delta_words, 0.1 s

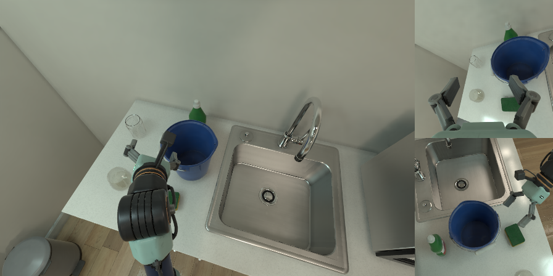R -143 459 261, -19 54 82, 89 45 -9, 96. Camera 792, 0 84 55, 100 0 0

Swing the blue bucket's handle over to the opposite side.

R right 11 up 1 near 45 tipaway 0
